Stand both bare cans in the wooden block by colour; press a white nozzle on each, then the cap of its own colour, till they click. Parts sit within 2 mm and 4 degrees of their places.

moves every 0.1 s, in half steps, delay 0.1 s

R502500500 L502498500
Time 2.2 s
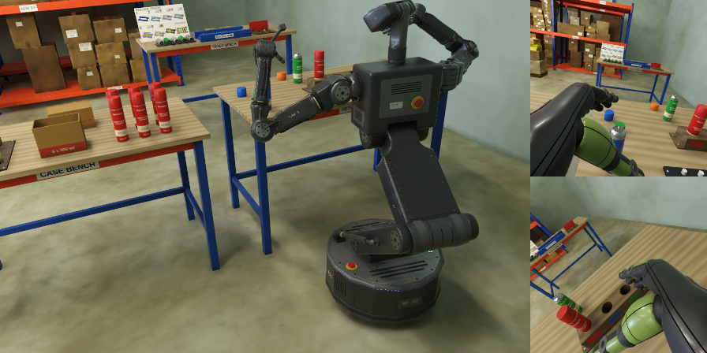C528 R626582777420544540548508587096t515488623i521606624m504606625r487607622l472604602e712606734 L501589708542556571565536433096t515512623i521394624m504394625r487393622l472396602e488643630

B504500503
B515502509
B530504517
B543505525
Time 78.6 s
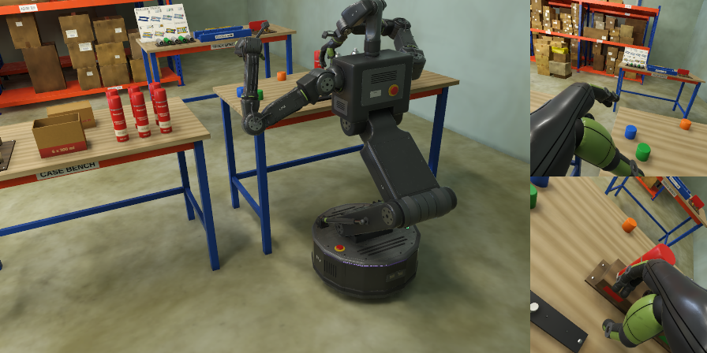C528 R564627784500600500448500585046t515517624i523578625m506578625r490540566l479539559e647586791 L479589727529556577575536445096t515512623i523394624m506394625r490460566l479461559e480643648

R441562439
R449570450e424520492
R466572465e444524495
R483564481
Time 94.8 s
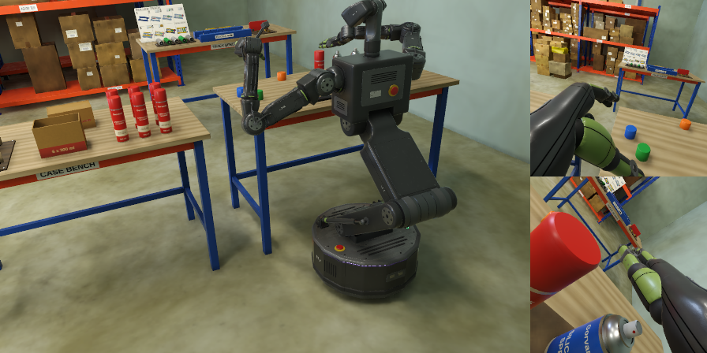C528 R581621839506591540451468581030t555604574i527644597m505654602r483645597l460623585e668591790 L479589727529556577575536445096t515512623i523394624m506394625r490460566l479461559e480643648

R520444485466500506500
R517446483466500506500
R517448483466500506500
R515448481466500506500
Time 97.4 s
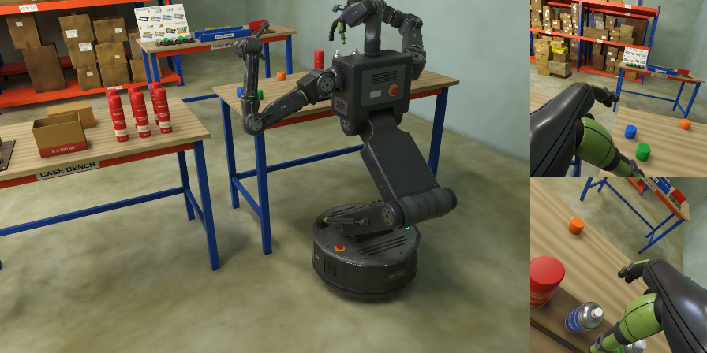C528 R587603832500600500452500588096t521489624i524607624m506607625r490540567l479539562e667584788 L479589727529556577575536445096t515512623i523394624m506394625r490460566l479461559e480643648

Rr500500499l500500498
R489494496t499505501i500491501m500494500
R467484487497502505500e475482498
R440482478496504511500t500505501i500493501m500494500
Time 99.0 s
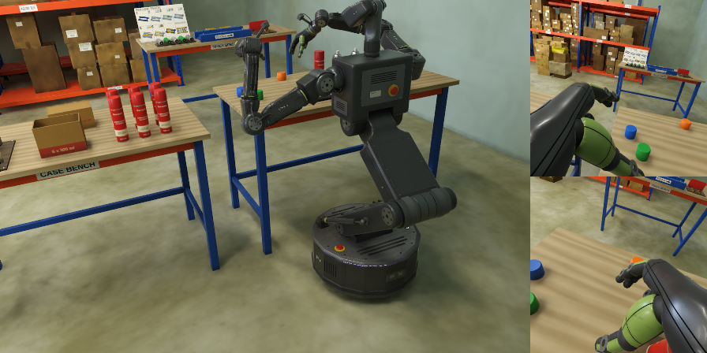C528 R525615809459590486465499594084t515497624i523596625m506596625r490540567l479539559e629590789 L479589727529556577575536445096t515512623i523394624m506394625r490460566l479461559e480643648

R421550464493506519500
R423554464493506519500e443534487
R427560465493506519500
R432566469493506517500
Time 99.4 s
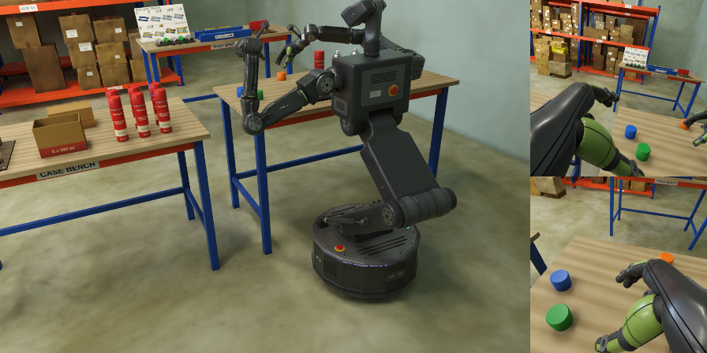C528 R507626802446582483469499595084t515497624i523596625m506596625r490540567l479539559e617598787 L479589727529556577575536445096t515512623i523394624m506394625r490460566l479461559e480642648

R436574470493506517500
R443570475494504513500
R454560481497502509500
R470540489e468522481
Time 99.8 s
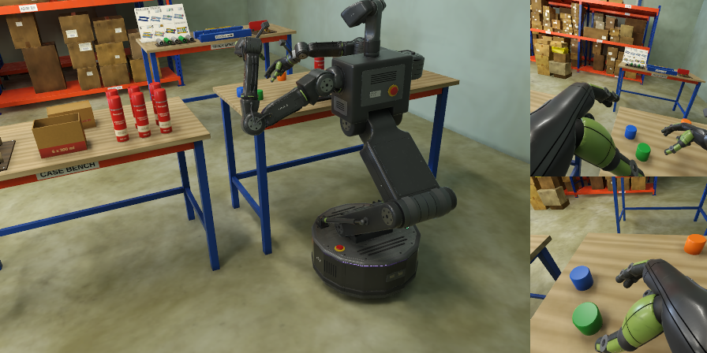C528 R493641796437575481472501596084t515497624i523596625m506596625r490540567l479539559e607610783 L479589727529556577575536445096t515512623i523394624m506394625r490460566l479461559e480642648

R489516496
hold
hold
hold
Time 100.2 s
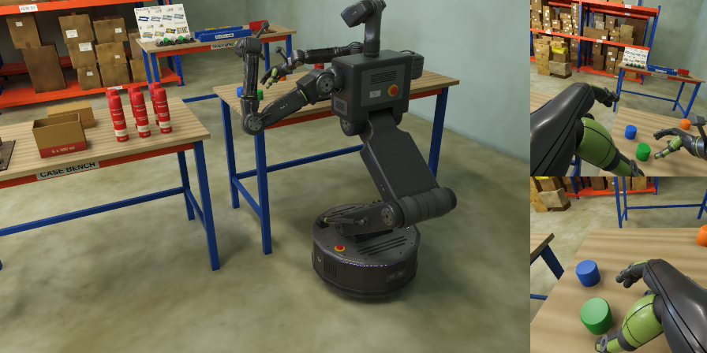C528 R490645795436574482472500596084t515497624i523596625m506596625r490540567l479539559e605610782 L479589727529556577575536445096t515512623i523394624m506394625r490460566l479461559e480642648

hold
hold
R502494498
hold
hold
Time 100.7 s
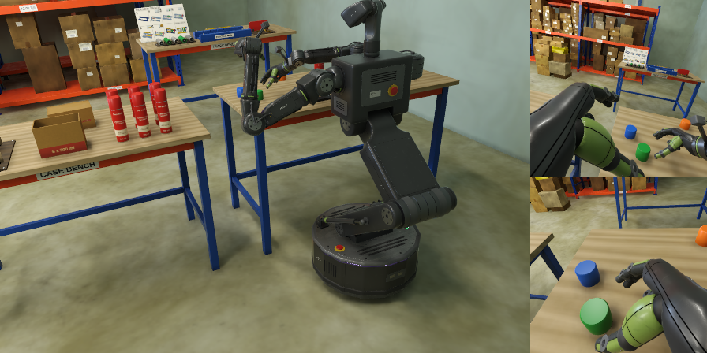C528 R490645795436574482472500596084t515497624i523596625m506596625r490540567l479539559e605610782 L479589727529556577575536445096t515512623i523394624m506394625r490460566l479461559e480642648

hold
R493512495t500505500i500495500m500495500
R482526491
R471536487t500505500i500495500m500495500
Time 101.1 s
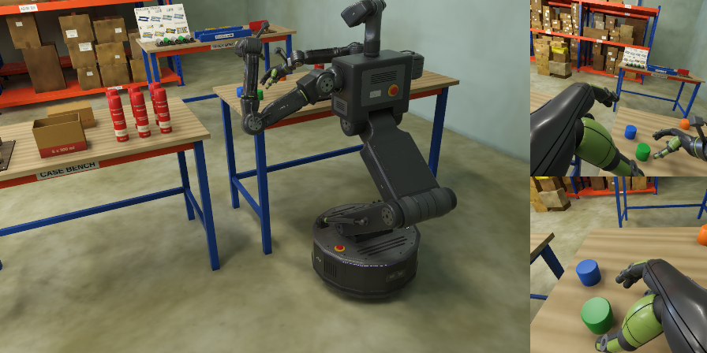C528 R488648794436574481472500596077t515501624i523592625m506593625r490540567l479539559e603612781 L479589727529556577575536445096t515512623i523394624m506394625r490460566l479461559e480642648

R467538487t500505500i500495500m500495500
R472536488t500505500i500495500m500495500
R478528491t500505500i500495500m500495500
R489514496t500505500i500495500m500495500
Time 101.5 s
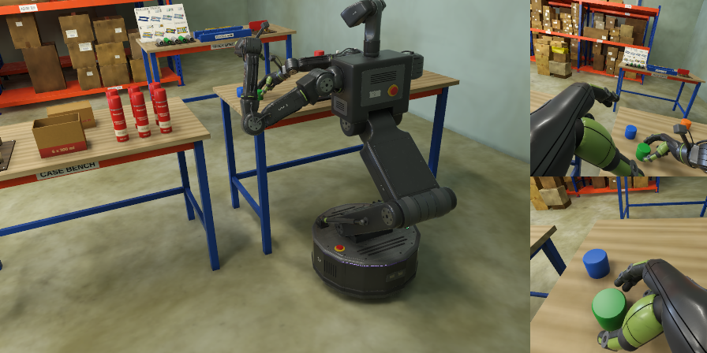C528 R481656791436575481472500596065t515506624i523587625m506587625r490540567l479539559e597617775 L479589727529556577575536445096t515512623i523394624m506394625r490460566l479461559e480642648

Rt500505500i500495500m500495500
Rt500504500i500495500m500495500
Rt500504500i500495500m500495500
Rt500504500i500495500m500495500
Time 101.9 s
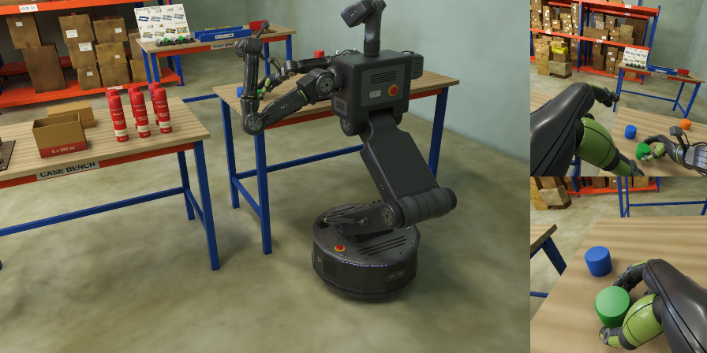C528 R481656791436574482472500596054t515511624i523580625m506581625r490540567l479539559e596617775 L479589727529556577575536445096t515512623i523394624m506394625r490460566l479461559e480642648

Rt500504500i500495500m500495500
Rt500504500i500495500m500495500
Rt500499500i501500500m500495500
Rt500505500i500498500m500498500r500500499
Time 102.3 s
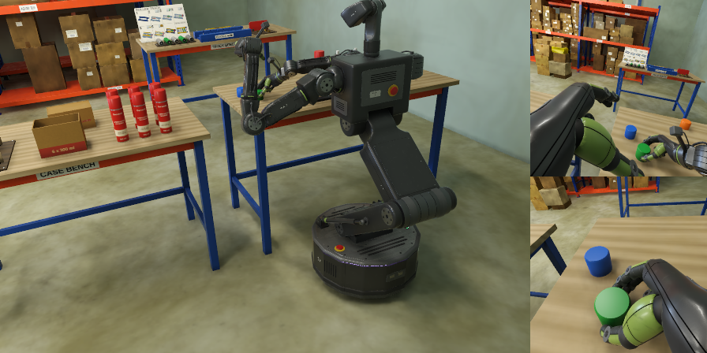C528 R481656791436574482472500596049t515512624i524577626m506576626r490540567l479539559e596617775 L479589727529556577575536445096t515512623i523394624m506394625r490460566l479461559e480642648

Rt500515498i500494499m500496498r500500497l500501498
Rt501524496i499490498m500492497l501500497
Rt501524496i499489498m500490497r500500497l501501497
R502492500t502524495i499487498m500488497r500500497l501501498 L500502502t500495501i501507501m500505500
R509468505m500487497r500500497l500500498 L495520517506502501500i501508501
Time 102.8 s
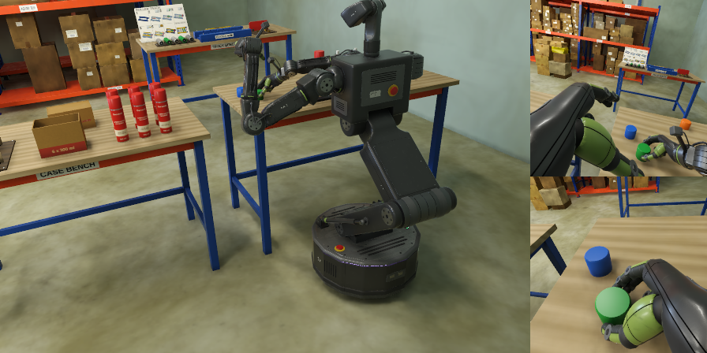C528 R481656791436574482472500596044t515517624i524575625m506576625r490540563l479540556e596617775 L479589727529556577575536445096t515512623i523395624m506394625r490460566l479461559e480643648

R518440513500502500500r500500497l500500498e512464514 L486542537512506500500i500507501m500505500
R535422529500506500500r500500497l500500498e528452524 L475558559516508499500t500494500i500503500m500505500
R549414540500510500500e535452529 L469564572516508499500t500497501i499500500m501500500
R559416551498510500500m499489497r500501497l500501498e544456531 L467564581514508500500t500492501i500503500m500503500r500500499
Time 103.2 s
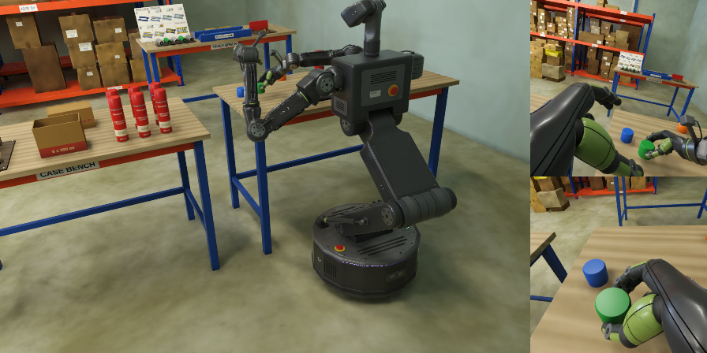C528 R486643796435574484476500597042t515517624i524574625m507575625r490540560l479540554e602608780 L474599737533549581573541445088t515505624i524403626m506401625r490460566l479461559e486655650

R566426554498510500500e550458530 L463558583510506500500t500499500i500501500m500503500
R572430555500512500500 L462552587502504500500t500492501i500504501m500505500l500500499
R576436556500512500500r499501499l500501498 L462552589494500499500t500484501i500508501m500508500r500500497l500500497
R579442558500512500500 L462546589486498500500t500502500i500499500m501500500r500500501l500500501
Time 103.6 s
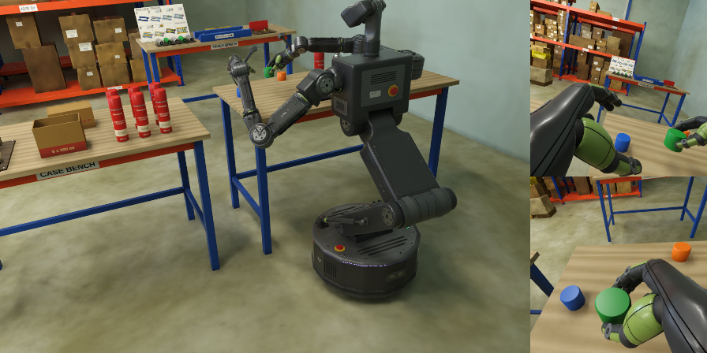C528 R500628808434574489484500599042t515518624i524574625m506575625r490541557l478541552e615600786 L466612755537546581571542443079t515499625i523406626m506404625r490460565l479461559e485656655

R581444558500512500500e562472522 L462544587478496500500t500507499m500498500r500500501l500500501
R582444555500514500500t503522495r500501499e562468518 L461542584473494498500e458438541
R584444551500514500500e561472514 L466538575469492499500e465448557
R587446546500514500500e565478512 L467536570467490499500
